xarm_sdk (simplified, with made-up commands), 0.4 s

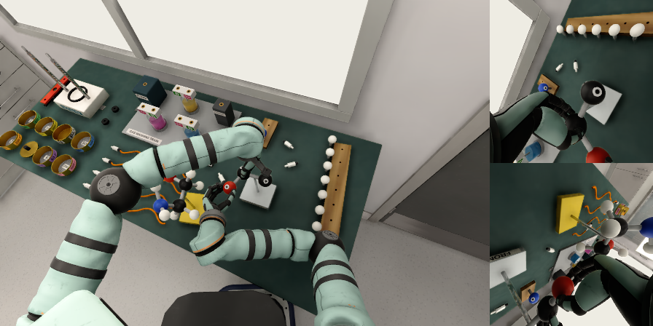R 435 -22 148, 76 -56 -34, 47 82 -31, 28, tips 14 20 104, 19 62 106, 3 59 105. L 482 -75 154, -32 45 -83, -75 42 51, 28, tips 13 -27 103, 16 -67 106, 1 -68 106. Base. Camera 148 -155 850, 46 10 -88, -2 -99 -13
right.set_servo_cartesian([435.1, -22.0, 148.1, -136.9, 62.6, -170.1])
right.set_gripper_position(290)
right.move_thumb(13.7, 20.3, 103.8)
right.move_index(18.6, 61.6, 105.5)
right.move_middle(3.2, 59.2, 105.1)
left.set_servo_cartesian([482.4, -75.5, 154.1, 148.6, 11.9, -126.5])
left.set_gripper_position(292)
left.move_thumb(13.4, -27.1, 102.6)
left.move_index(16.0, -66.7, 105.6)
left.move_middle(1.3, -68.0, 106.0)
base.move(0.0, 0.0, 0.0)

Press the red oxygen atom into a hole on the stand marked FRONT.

right.set_servo_cartesian([444.1, -31.8, 147.5, -135.9, 62.8, -169.7])
right.set_gripper_position(131)
right.move_thumb(15.8, 49.3, 92.7)
right.move_index(16.7, 36.9, 97.4)
right.move_middle(4.0, 48.3, 101.1)
left.set_servo_cartesian([478.2, -67.9, 150.8, 146.1, 12.3, -129.3])
left.set_gripper_position(125)
left.move_thumb(16.7, -53.1, 89.6)
left.move_index(16.6, -33.1, 94.6)
left.move_middle(3.5, -47.3, 100.0)
base.move(0.0, 0.1, 0.0)
